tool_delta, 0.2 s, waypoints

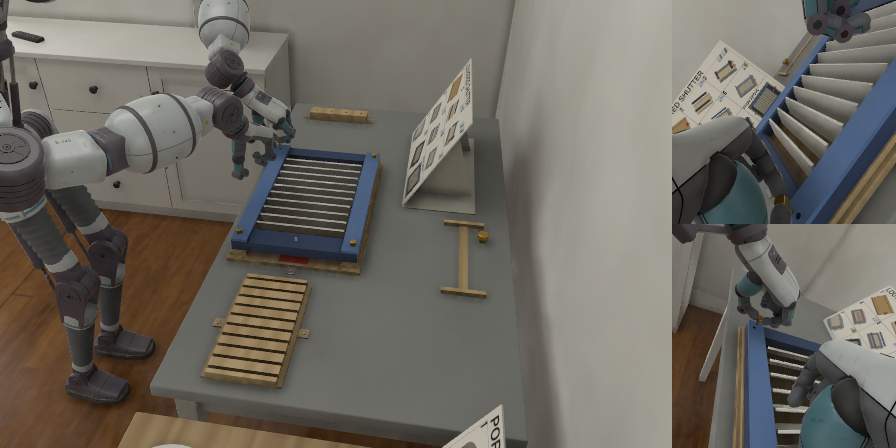R -199 812 1332, 0 100 -1, 61 1 79, 29, tips 24 24 134, 24 93 136, 9 55 93. L -157 853 1568, 20 96 21, -91 10 40, 1, tips 23 -42 133, 27 -71 135, 9 -56 79. Base. Camera 1736, 0 59 81, 100 0 0

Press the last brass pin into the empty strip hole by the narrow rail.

R500500500500500500501t500500500i500501500m500500499 L496500502497521499499t502491497i501509496m500500500 B500500500
